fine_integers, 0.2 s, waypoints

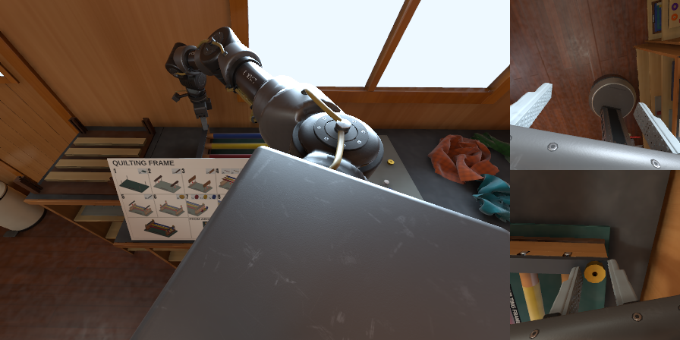R 583 -593 130, 0 0 -100, 65 -76 0, 35. L 539 333 418, 0 0 -100, 0 -100 0, 110. Base. Head -64 53. Camera 83 -67 702, 26 -55 -80, -90 -44 0
58276,-59302,13007,29433,10943,-11,3507,53892,33324,41756,-31414,7,-2,11000,0,0,0,-11200,9193

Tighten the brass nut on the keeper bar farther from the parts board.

58289,-59290,12979,29444,10911,-10,7,53892,33318,41753,-31417,9,-12,11000,-6,0,0,-11195,9193
